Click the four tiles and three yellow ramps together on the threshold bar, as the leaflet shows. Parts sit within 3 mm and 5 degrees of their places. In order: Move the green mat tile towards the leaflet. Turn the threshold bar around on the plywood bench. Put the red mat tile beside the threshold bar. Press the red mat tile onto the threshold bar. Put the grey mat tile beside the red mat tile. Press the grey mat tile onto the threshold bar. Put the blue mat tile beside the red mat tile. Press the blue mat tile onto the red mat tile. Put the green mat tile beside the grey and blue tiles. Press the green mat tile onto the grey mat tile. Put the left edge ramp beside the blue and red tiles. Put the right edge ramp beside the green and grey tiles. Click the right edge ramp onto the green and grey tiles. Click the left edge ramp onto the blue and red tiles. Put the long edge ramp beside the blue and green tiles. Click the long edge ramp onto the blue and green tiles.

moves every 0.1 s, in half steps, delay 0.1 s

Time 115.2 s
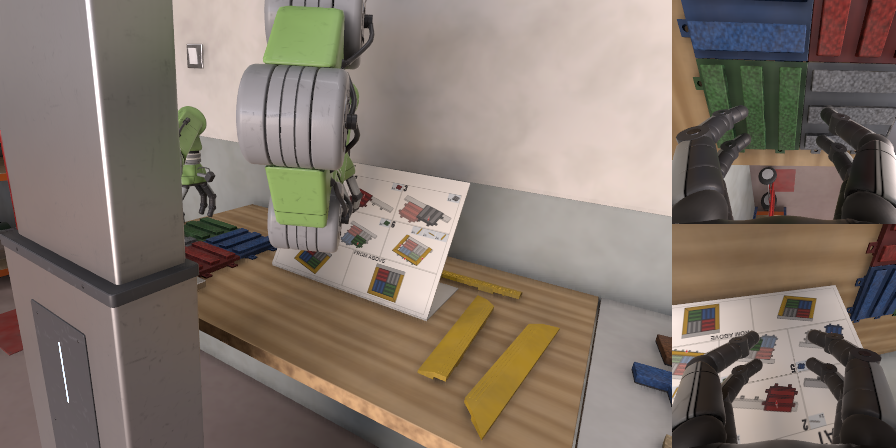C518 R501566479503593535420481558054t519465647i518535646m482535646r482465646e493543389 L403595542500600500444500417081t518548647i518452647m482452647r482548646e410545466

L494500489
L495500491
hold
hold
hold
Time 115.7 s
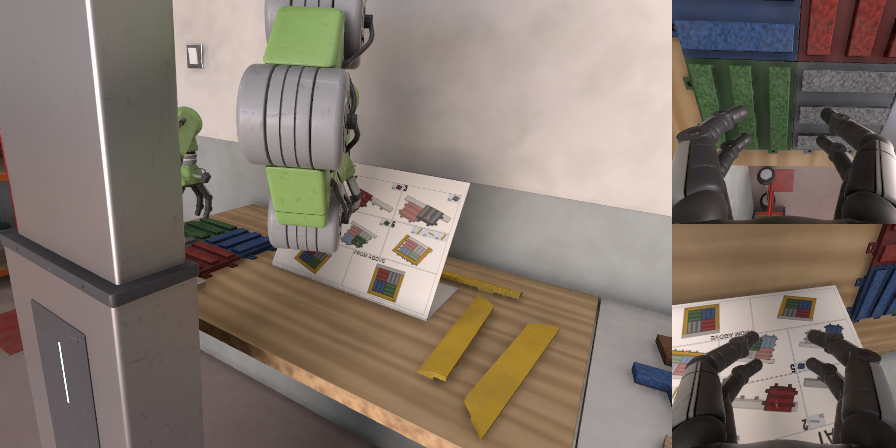C518 R501566479503593535420481558054t519465647i518535646m482535646r482465646e493543389 L401595540500600500444499417081t518548647i518452647m482452647r482548646e410545465

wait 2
L501510498
L500522500
L498526499
L498526499
L500524500
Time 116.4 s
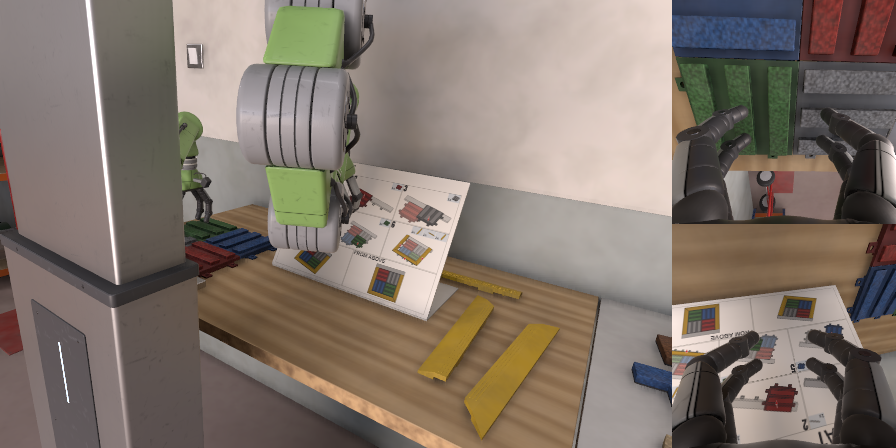C518 R501566479503593535420481558054t519465647i518535646m482535646r482465646e493543389 L401600540500600499444499417081t518548647i518452647m482452647r482548646e410547465

L501520498
L500520496
L500524496
L500530496
L500536496
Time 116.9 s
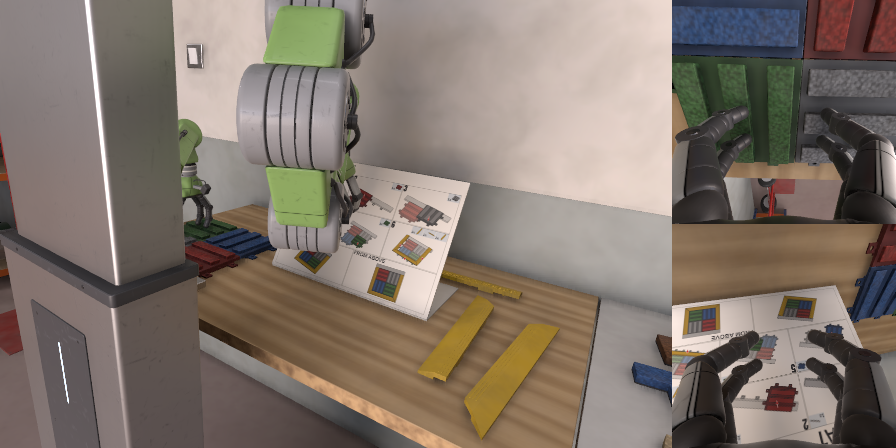C518 R501566479503593536421481558054t519465647i518535646m482535646r482465646e493543389 L401603541500600502444502417080t518549647i518452646m482453646r482549646e410549464

L500540496m500498500
L498544495i500498501
L498546495
Lm500497501r500499502
L498538495i500497502m500497501
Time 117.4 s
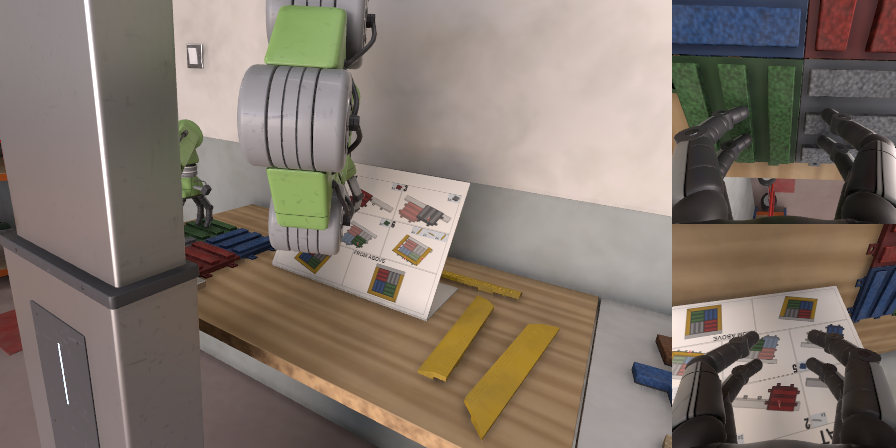C518 R502566478503593536421481558054t519465647i518535646m482535646r482465646e493543389 L401603541499600501444501417080t518549646i518453646m482453646r482549645e410549465

L499530493m500496501
L500516496t501499501r500499503
L500502496i500497502
Re500498500 L500488496i500497501e500502500
L500474496m500501500
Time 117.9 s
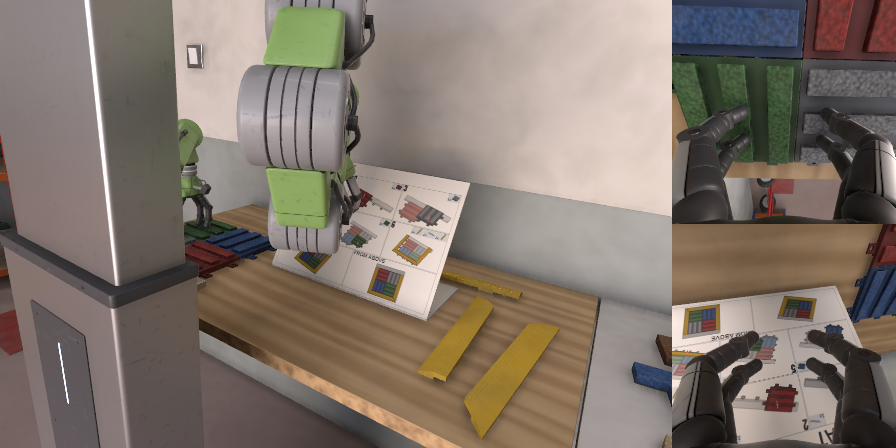C518 R501566480503593535420481558054t519465647i518535646m482535646r482465646e493544389 L401603540500600499444499417082t519548647i518450648m482450647r482548648e410549465

L501464498t499501499i500500499r500500499
L502466496i500502499
L501476498
L501486498m500501500r500501499
L498494499
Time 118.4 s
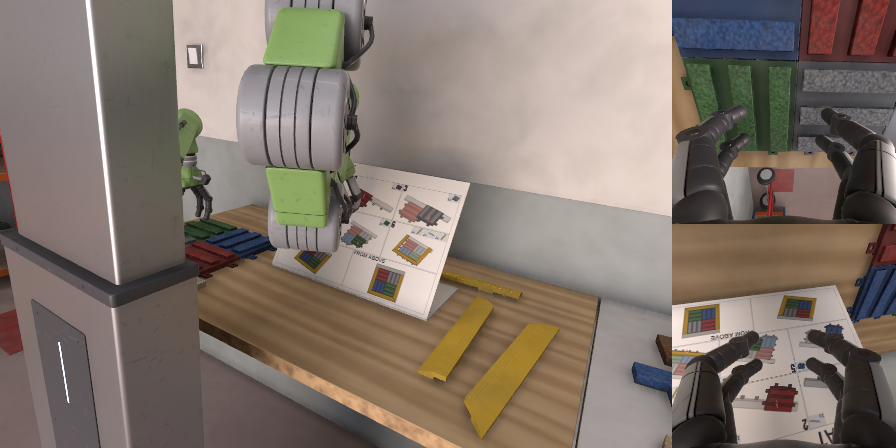C518 R501566479503593535421481558054t519465647i518535646m482535646r482465646e493543389 L401596540500600500444500417081t518549646i518451647m482451647r482548647e410546465

hold
hold
hold
hold
L501498498 B501497500
B503486500
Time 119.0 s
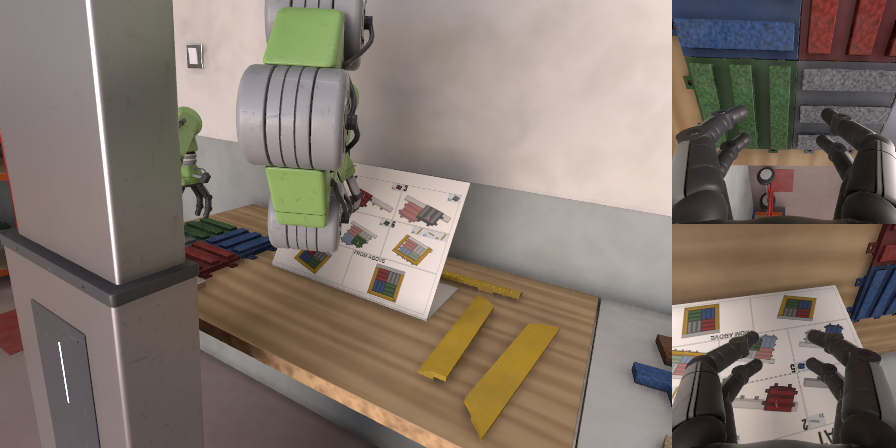C518 R501566479503593535420481558054t519465647i518535646m482535646r482465646e493543389 L401595540500600500444499417081t518549646i518451647m482451647r482548647e410546465

B507472500
B510458500
B513449500
B514444500
B514444500
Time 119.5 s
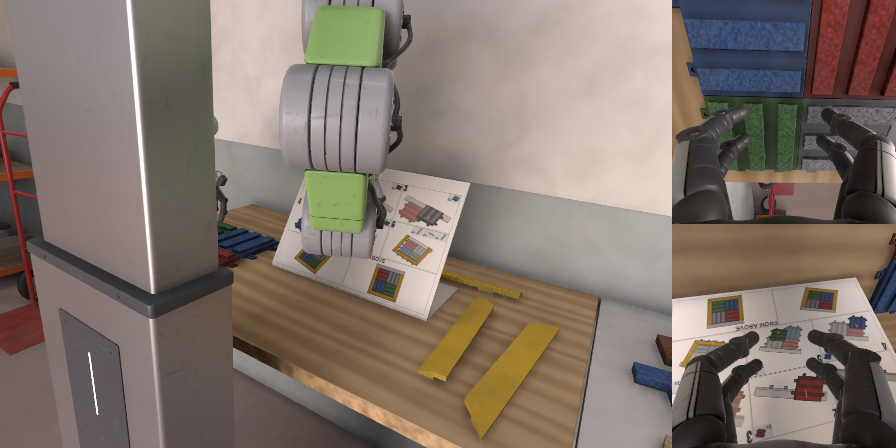C518 R523566471503593536421481558054t519465647i518535646m482535646r482465646e515543381 L424595532500600500444500417081t518549646i518451647m482451647r482548647e432546457

B512450500
B510460500
B507473500
B503488500
hold
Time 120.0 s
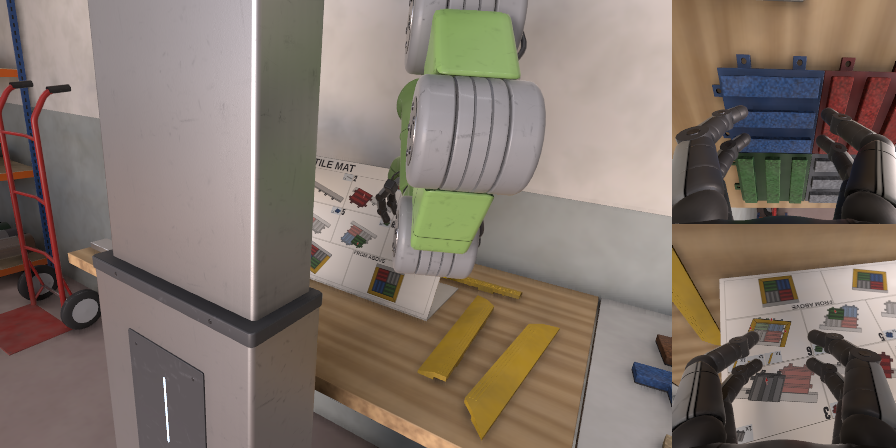C518 R542566464503593536421480557054t519465647i518535646m482535646r482465646e533543375 L442595525499600500444499417081t518549646i518451647m482451647r482548647e450546451

hold
hold
hold
hold
hold
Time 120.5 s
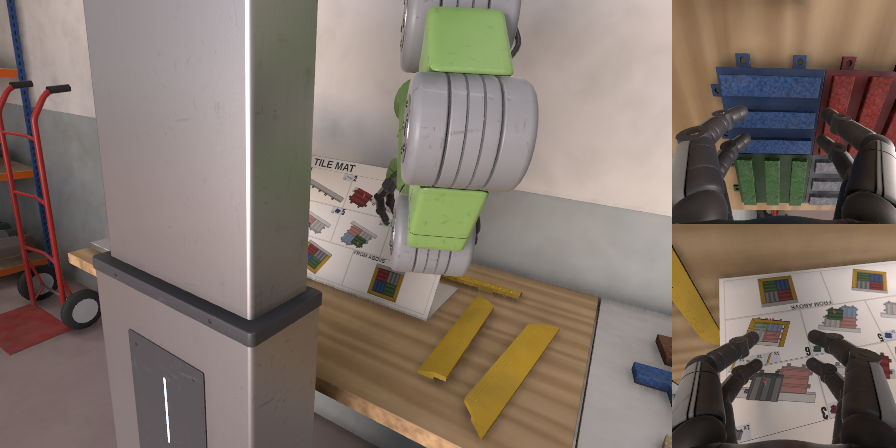C518 R540566465504593535420481558054t519465647i518535646m482535646r482465646e532543375 L440596526500600499444500417081t518549646i518451647m482451647r482548647e449546451

hold
hold
hold
R501506487496498500500t500496500i500504500m500504500r500496500 L496494500504504500500t500495501i500505500m500504500r500495500
R506514472489494499500 L494484504510510502500t500490501i500510500m500510500r500489500
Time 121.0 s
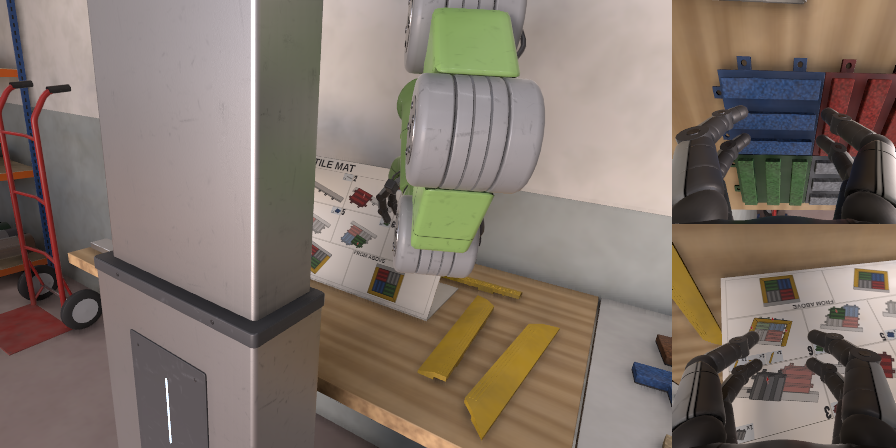C518 R541566464503594534420482557055t519465647i518535646m482535646r482465646e532543374 L440595526500600501443500418080t518548646i518452647m482452647r482548647e449546450

R515526454481488498500i500504500m500504500 L487474509517516506500t500489500i500512500m500511500r500488500
R522536439473480496500 L480464515523520507500t500492500i500505500m500511500r500495500
R532544431469470496500 L475458517532520508500i500505500m500505500r500495500
R542548429469460496500 L474456519533518509500t500499500
R552546436473450496500 L477464516531510510500t500495499i500510499m500507499r500490499
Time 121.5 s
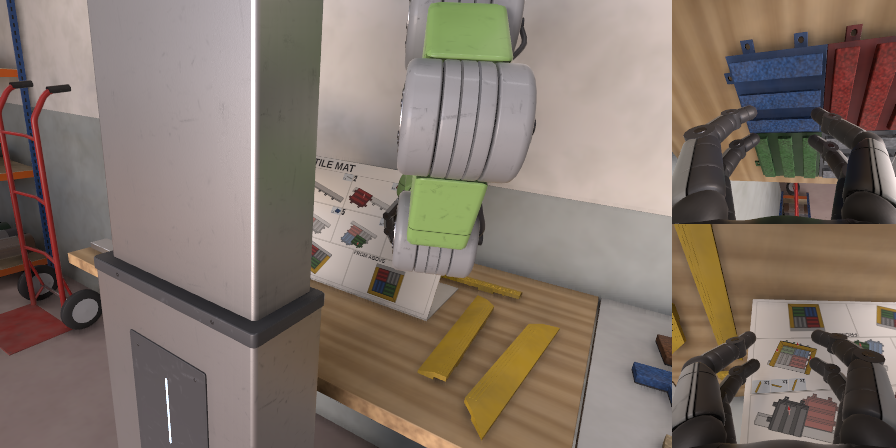C518 R548576448501599512409496540061t519461647i518539646m482539646r482462646e531541370 L435586531496597524430514430058t518537647i518463647m482463647r482537647e450549444

R559540450478442496500 L483472512527504508500t500499500i500501500m500502500r500499500
R564532466486438498500 L489480508520502505500t500494499i500507499m500509499r500493499
R567526480492436498500 L496488505513500501500t500501500i500498500m500498500r500503500
R571522495496434498500e508518530 L499494502i500498500
R573520510500434500500e515508538 L498498499502500501500
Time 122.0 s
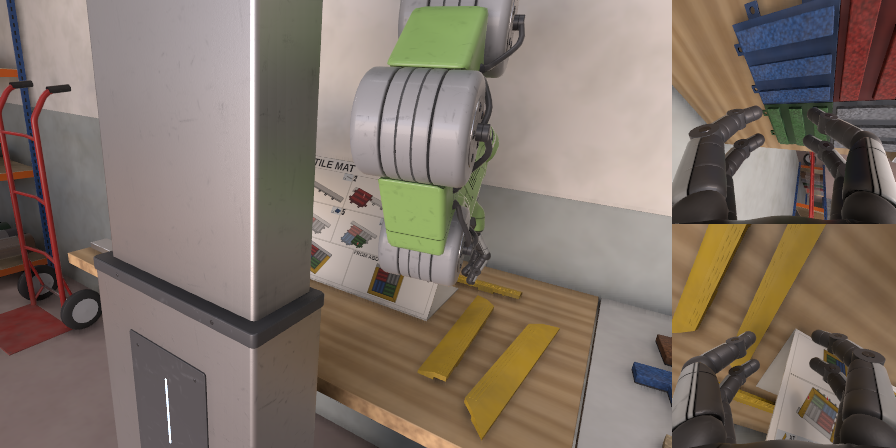C518 R563585440499600500400499490062t519461647i518539646m482539646r482462646e530545375 L432581534493592539428522434049t518533646i518468646m482469646r482532646e450552439

R574520530505436503500e529508551
R574520550509442504500
R574520568512446508500
R573520580514452509500
R570520592515460509500
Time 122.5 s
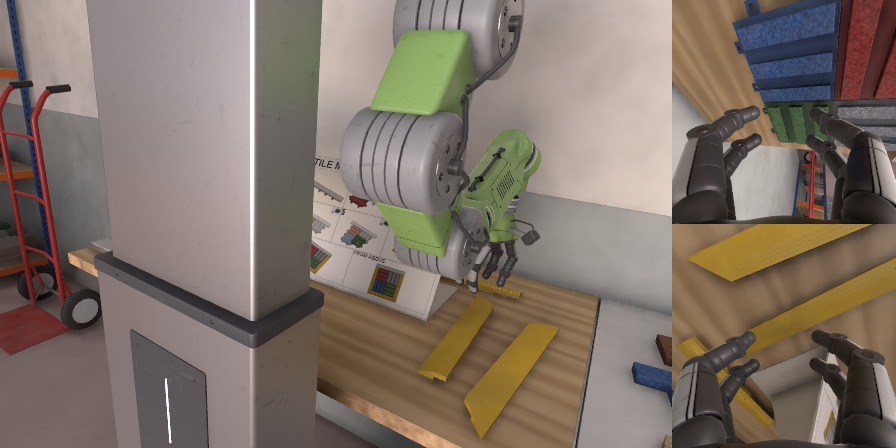C518 R582591451491600504421496439062t519461647i518539646m482539646r482462646e543548393 L432581534493592539428522434054t518535646i518465646m482465646r482535646e450552439

R564518598517466510500 L501500498
R554514596517472510500
R547510588516476508500
R538508575514482507500
R527506561511490505500
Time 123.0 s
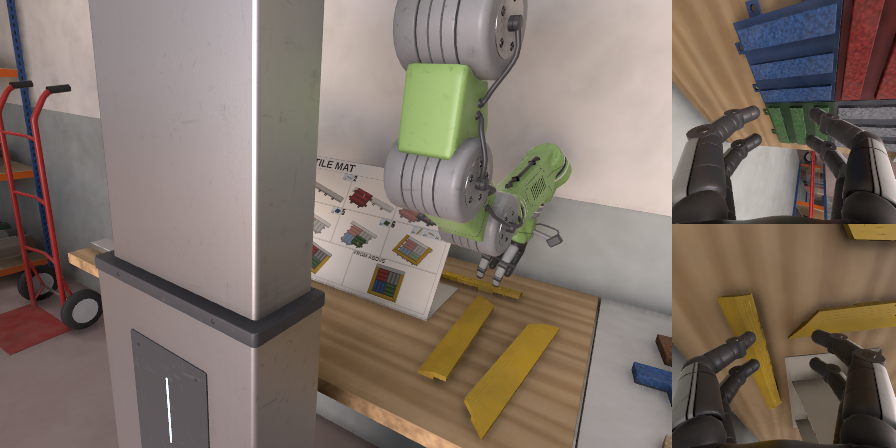C518 R598596477477597512443497418062t519461647i518539646m482539646r482462646e561545412 L432581534493592539428522434054t518535646i518465646m482465646r482535646e450552439

R517504543510494502500
R511500527506496501500
R505498513504498500500
hold
hold
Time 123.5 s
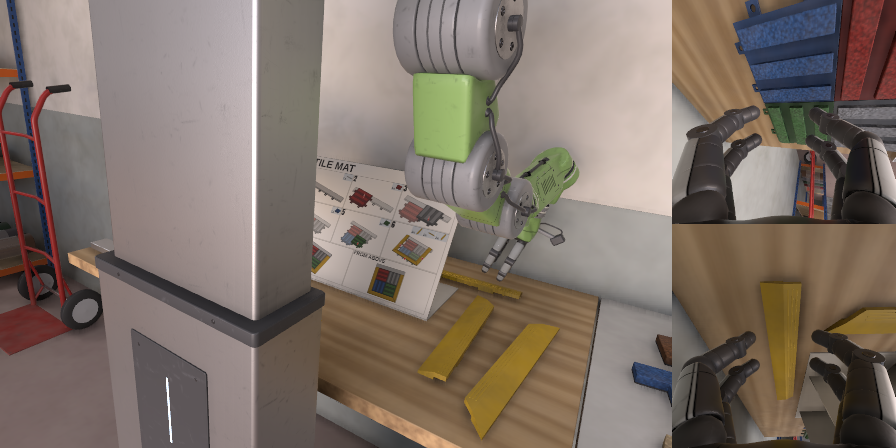C518 R601597484475596515446499416062t519461647i518539646m482539646r482462646e566543417 L432581534493592539428522434054t518535646i518465646m482465646r482535646e450552439

R500498500
hold
hold
hold
R495508502e497492501 Le501488498
R491518505500502500500e496496503
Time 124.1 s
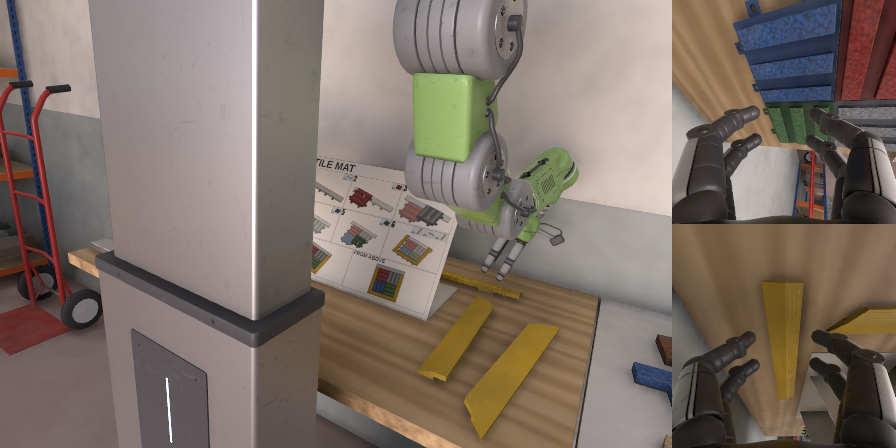C518 R600598485475596516446500416062t519461647i518539646m482539646r482462646e565542417 L432581534493592539428522434054t518535646i518465646m482465646r482535646e450551439

R493526506
R496528503
R499522502
R499522497
R499518497
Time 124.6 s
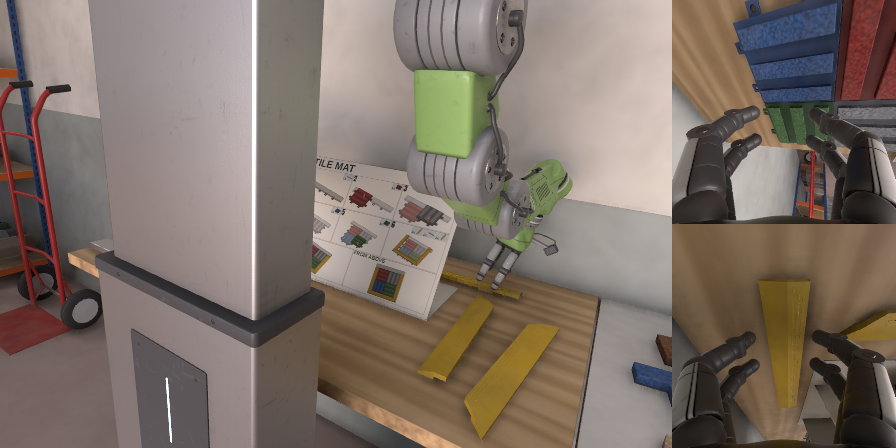C518 R600604486475596516445499416062t519461647i518539646m482539646r482462646e565544417 L432581534493592539428522434054t518535646i518465646m482465646r482535646e451551439

R499516497
R498510499
R499506497
hold
R501500498
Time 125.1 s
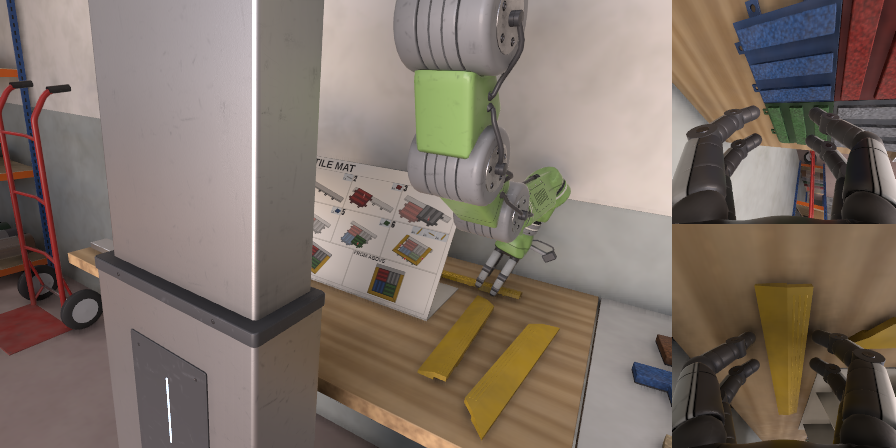C518 R600607486475596516445500416062t519461647i518539646m482539646r482462646e565544417 L432581534493592539428522434054t518535646i518465646m482465646r482535646e451551439

Rt500503500i500497500m500497500r500503500
Rt500508500i500491500m500492500r500508500
Rt500512500i500488500m500488500r500512500
R498500499t500512500i500488500m500488500r500512500
Rt500511500i500488500m500488500r500512500
Rt500502499i500496499m500498499r500502499
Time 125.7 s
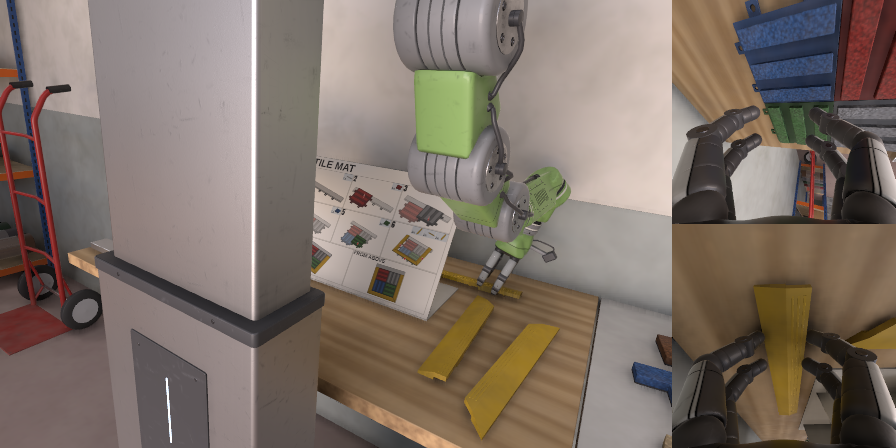C518 R600607486475596516445500416042t519473647i518530647m482526647r482476646e565544417 L432581534493592539428522434054t518535646i518465646m482465646r482535646e451551439

Rt500506498i500488497m500492498r500507498
Rt500504498i500491498m500497499r500501499
Rt500508498i500489498m500494499r500505499
Rt500508498m500493498r500504499
Rt500509498i500488497m500492498r500505499
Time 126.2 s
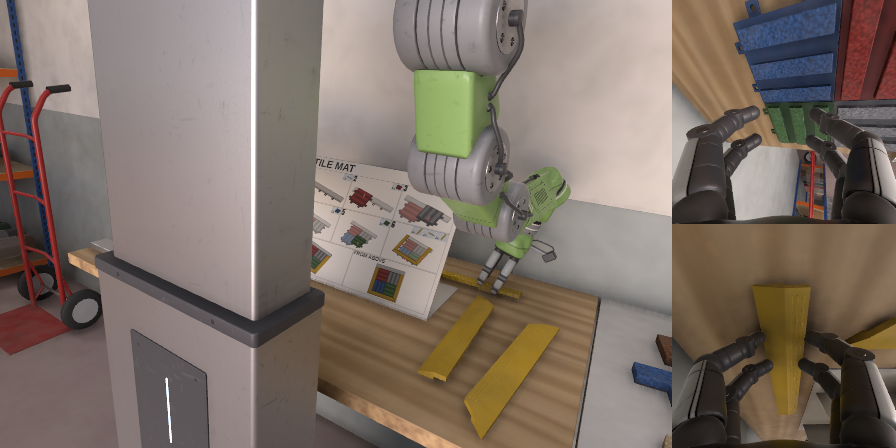C518 R600607486475596516445500416039t518473646i518528647m482524646r482481644e565544417 L432581534493592539428522434054t518535646i518465646m482465646r482535646e451551439

Rt500510498i500487497m500491498r500505499
Rt500510498i500486497m500490498r500505499
R502502496t500510498i500485496m500489497r500505499
R511500492t500511497i500484495m500489496r500505498
R523500484t500512497i500484495m500488496r500504498
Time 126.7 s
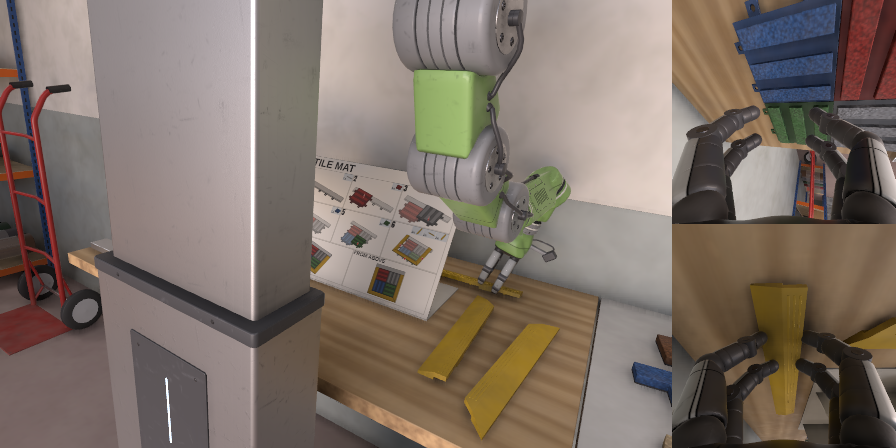C518 R601607485476596516446500416035t518474646i518525646m482520645r482487643e565544417 L432581534493592539428522434054t518535646i518465646m482465646r482535646e450551439

R540500470t500513496i500484495m500488496r500504498
R554500461t500515495i500483494m500487495r500504498
R561502455
R562502456
R556502460
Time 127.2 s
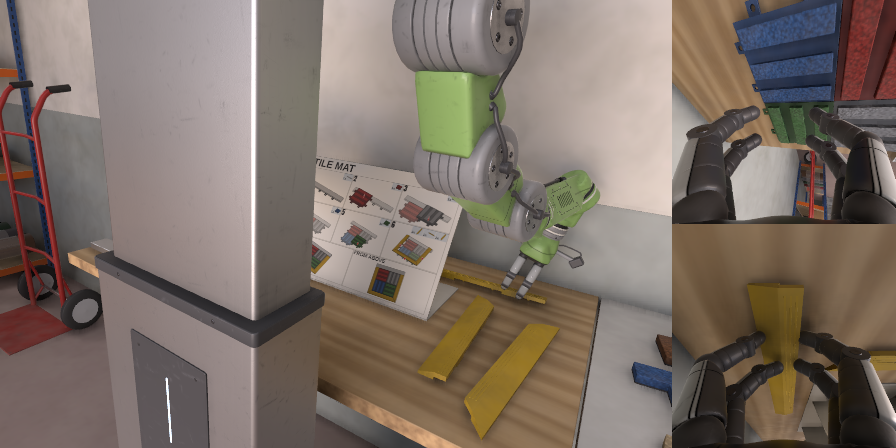C518 R614607476475595516446500416034t519472647i518523645m482519644r482492641e572542415 L432581534493592539428522434054t518535646i518465646m482465646r482535646e451551439

R544502467
R531504477
R518504484i500485495m500489496r500500501
Rt500511497i500491498m500495498r500493503
Rt500500499i500504500m500508501r500481505
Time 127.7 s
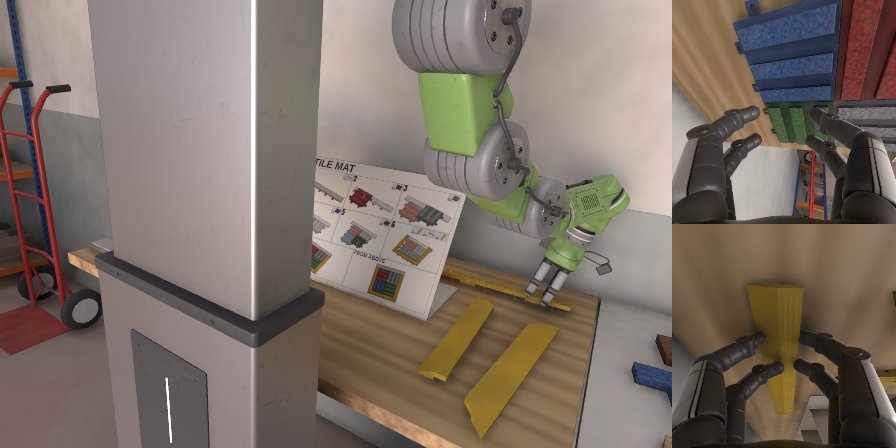C518 R622607471475596517446501416035t519472647i518523645m482519644r482491641e576541414 L432581534493592539428522434054t518535646i518465646m482465646r482535646e451551439

R499504497t500493500i500512501m500516502r500474505
Rt500491500i500513501m500518502r500478503
Rt500490501i500511501m500513502
Rt500491501i500505501m500506501
Rm500501500
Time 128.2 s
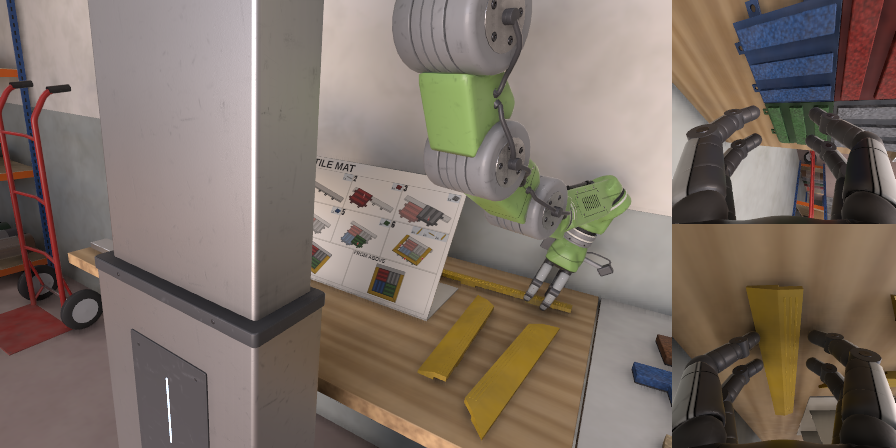C518 R622607471475596516445500416057t518463647i518535646m482536647r482465646e577541414 L432581534493592539428522434054t518535646i518465646m482465646r482535646e451551439

R497498501t500499500
R498486499t500502500
R498472499t500503500i500501500
R498456499
R498448499
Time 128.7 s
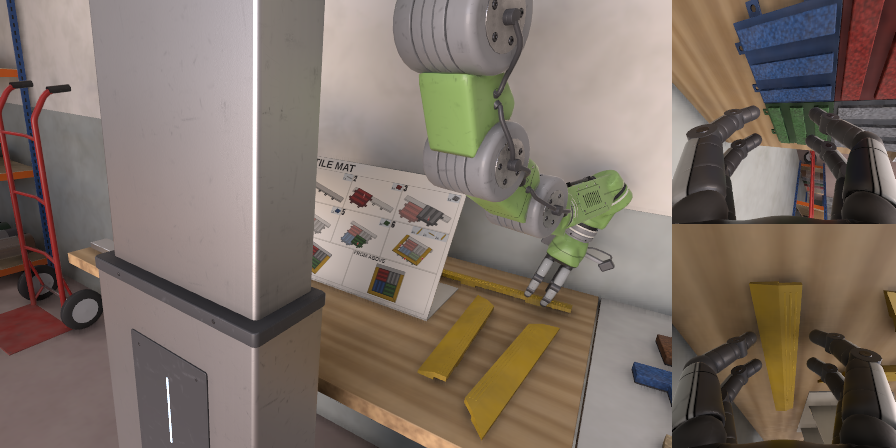C518 R622602471475596516445500416057t518463647i518536647m482536647r482465646e576540414 L432581534493592539428522434054t518535646i518465646m482465646r482535646e451551439

R498456499
R498470499
hold
hold
R499498497
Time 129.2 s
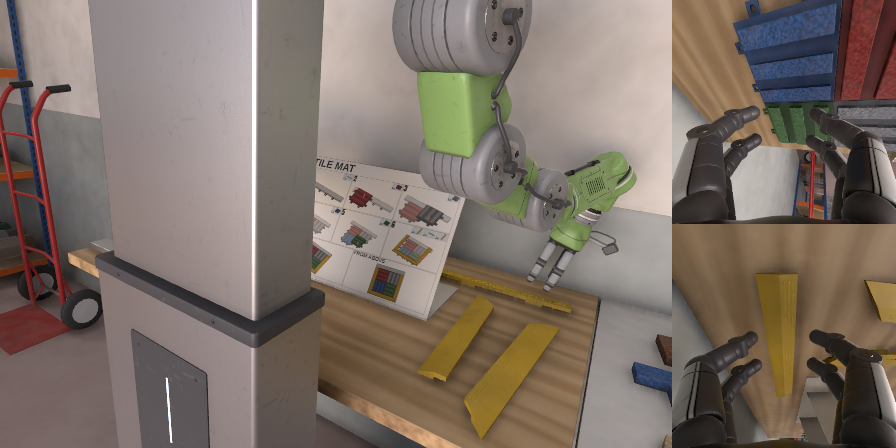C518 R622596471475596516445500416057t518463647i518536647m482536647r482464646e576538414 L432581534493592539428522434054t518535646i518465646m482465646r482535646e451551439

hold
hold
hold
R496498500503500495500t500503500i500497500m500497500r500503500
R490494502506502487500t500506499i500491499m500491499r500508499
R482490505510504478500t500502500i500497500m500497500r500502500
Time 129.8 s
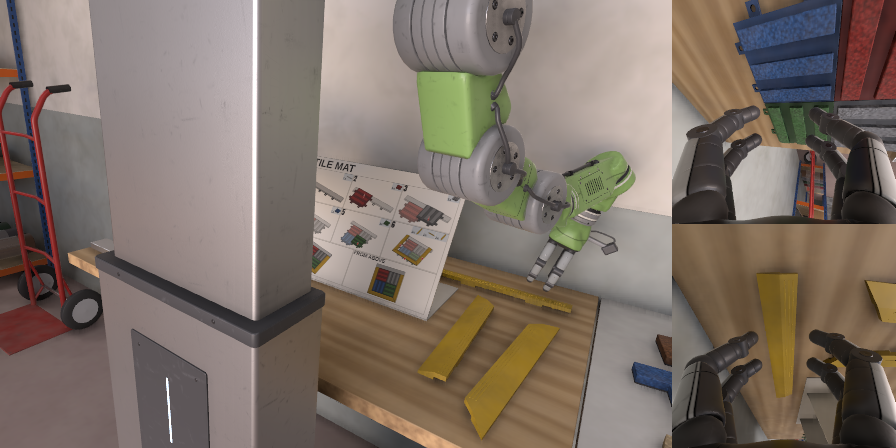C518 R621595471479596518445504417052t518466647i518534647m482533646r482467646e574540412 L432581534492592539428522434054t518535646i518465646m482465646r482535646e451551439

R474488508514504471500t500499500i500501500m500502500r500498501
R464486512517504464500r500496501
R457486515519506458500
R451492519518506462500
R448500522514504469500
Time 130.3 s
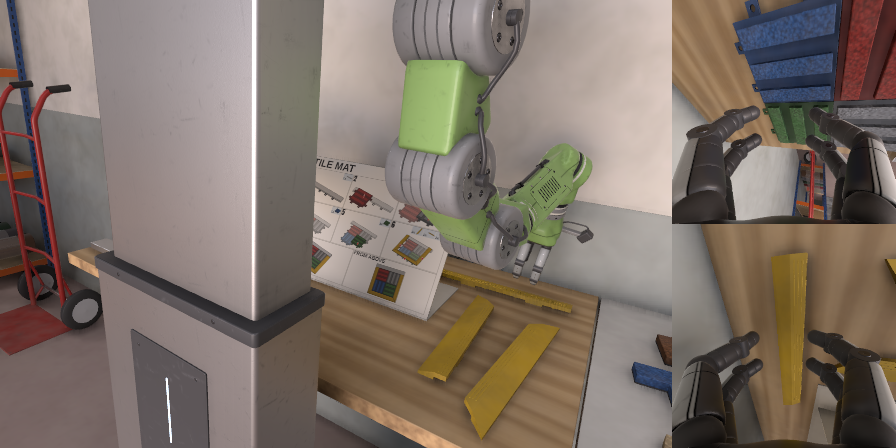C518 R613592476512594532447533422053t518465647i518534647m482535646r482466647e553552401 L432581534493592539428522434054t518535646i518465646m482465646r482535646e451551439

R453506520511504476500
R461510517508502484500
R473510511504500491500
R483506508503500495500
R492502503
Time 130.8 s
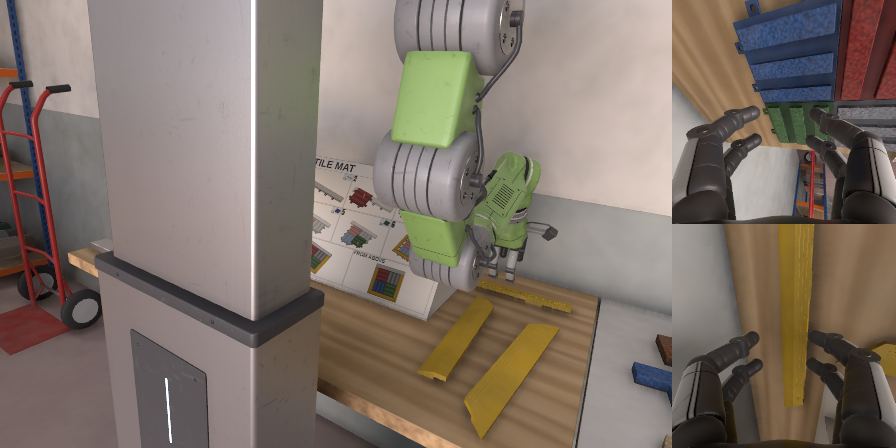C518 R604594480526589537452545425054t518465647i518535647m482535646r482465647e544557396 L432581534493592539428522434054t518535646i518465646m482465646r482535646e451551439

hold
hold
hold
hold
R500500500494500504500
R503502504487500509500
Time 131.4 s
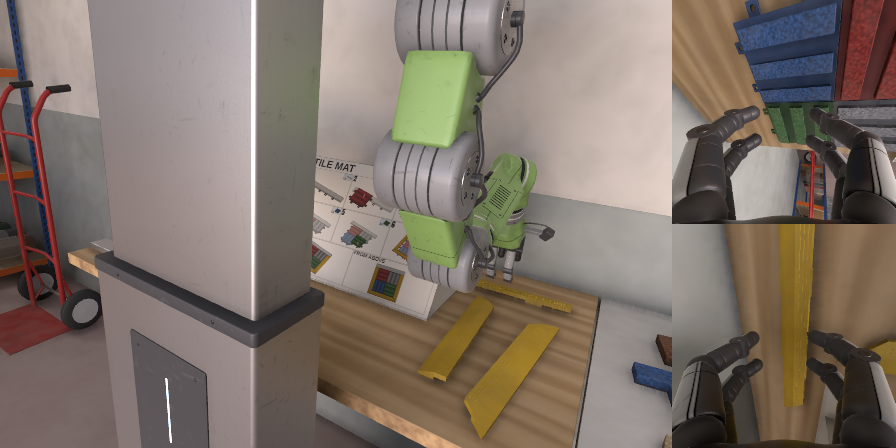C518 R604594480524591534451542424054t518465647i518535647m482535646r482465647e545556397 L432581534493592539428522434054t518535646i518465646m482465646r482535646e451551439

R506504507480500515500
R507506508474502519500
R507506508469500519500
R506508507469500519500
R506508507470500521500
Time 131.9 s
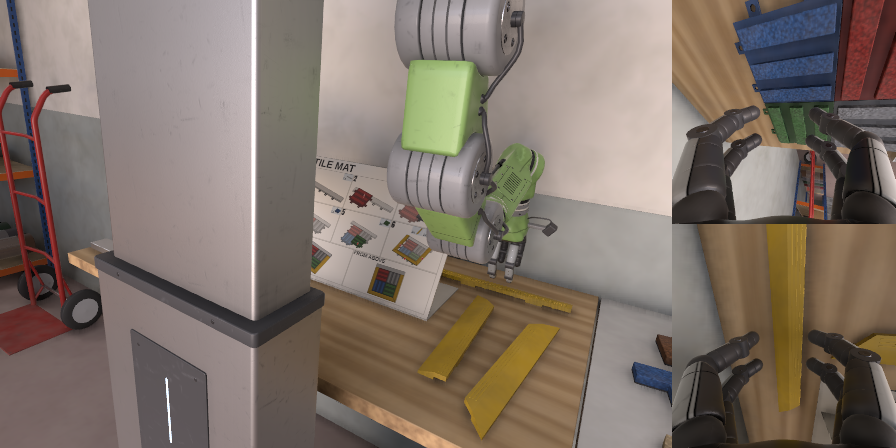C518 R605597482510599513446516417054t518465647i518535647m482535646r482465647e555548411 L432581534493592539428522434054t518535646i518465646m482465646r482535646e450551439

R506510507470500521500
R507510508471500520500
R506514507474500519500
R506516507478500514500
R504518502484500510500
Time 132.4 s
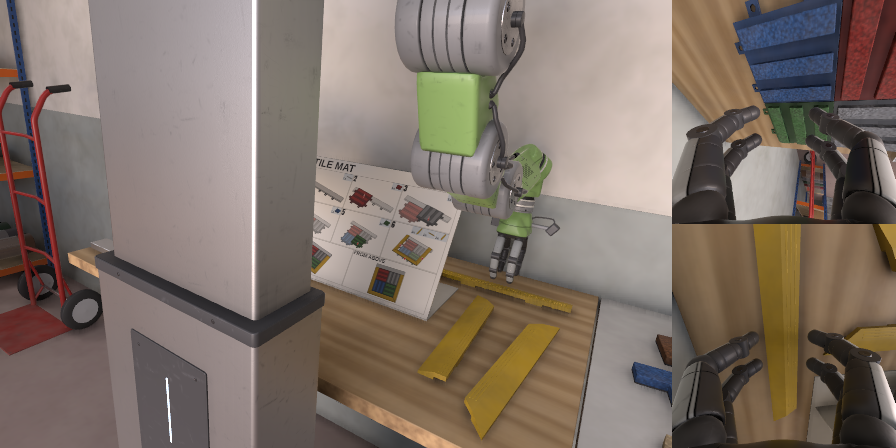C518 R606602484491599486446483418054t518465647i518535647m482535646r482465647e567535428 L432581534493592539428522434054t518535646i518465646m482465646r482535646e451551439

R501518498491500505500
R499518497
R499518497
R499516497
R498510499
